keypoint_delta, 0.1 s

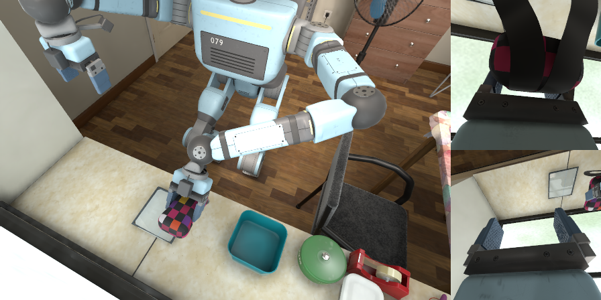R -329 355 479, 0 100 0, 91 0 -42, 94. L -96 602 253, -29 73 -62, 91 0 -42, 69. Camera 771, 2 80 61, 100 -3 0

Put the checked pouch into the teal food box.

R500500500 L548492483493493497501494493
